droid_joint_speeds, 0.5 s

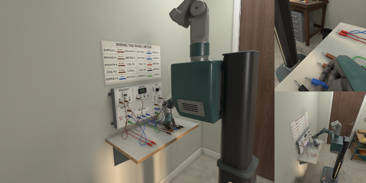R joints 74 54 -114 72 -46 80 90, 382 -286 -3, -50 -10 -86, -20 98 0, 0, tips 17 35 105, 19 56 108, 6 43 65, -10 41 58, -21 40 53. Torso joints 721. Base. Camera -235 580 474, 76 -63 -15, -64 -76 -6

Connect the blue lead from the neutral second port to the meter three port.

[0.16, 0.10, -0.01, 0.24, -0.12, 0.01, 0.14, 1.00, -0.002, -0.010, 0.007, -0.003, 0.007, 0.008, 0.000, 0.004, -0.006, -0.001, 0.003, -0.006, -0.001, 0.003, -0.005, 0.000, 0.000, 0.000, 0.000]
